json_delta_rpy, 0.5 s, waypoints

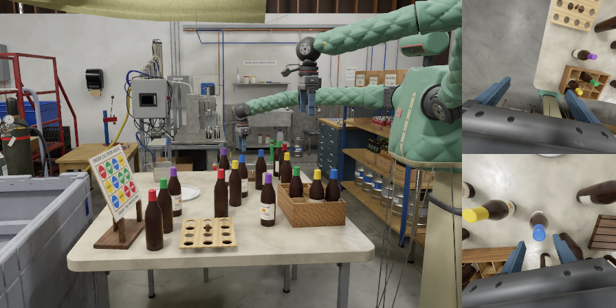R 905 -291 277, 0 0 -100, 22 -98 0, 55. L 726 418 545, 0 0 -100, 0 -100 0, 110. Base. Camera 1053 1752 667, -4 -98 -20, -100 4 -1

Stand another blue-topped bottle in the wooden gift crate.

{"right": {"position": {"x": 2.0, "y": 0.7, "z": -68.2}}, "left": {"position": {"x": 0.4, "y": 0.0, "z": -0.2}}}
